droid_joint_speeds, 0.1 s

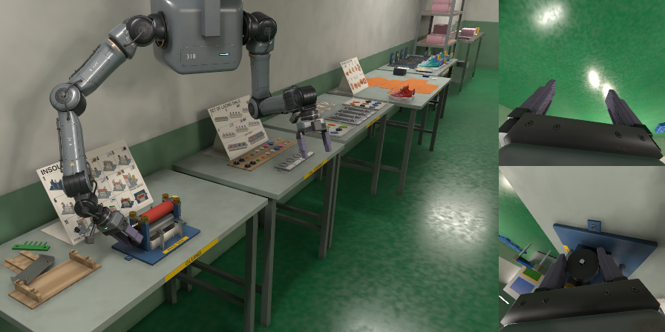R joints 7 55 -53 61 -39 28 -53, 282 -384 64, 14 64 -75, -75 -43 -50, 57. L joints -11 6 0 126 1 -95 -1, 417 279 331, 34 8 -94, 2 100 9, 94. Torso joints 715. Base. Camera 1647 -692 908, -81 45 -38, 48 88 2

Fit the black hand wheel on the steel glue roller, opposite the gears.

[-0.31, 0.11, 0.22, 0.36, 0.34, -0.34, 0.17, 0.57, 0.01, 0.00, 0.00, -0.01, 0.00, 0.00, 0.00, 0.00, 0.000, 0.000, 0.000, 0.00]
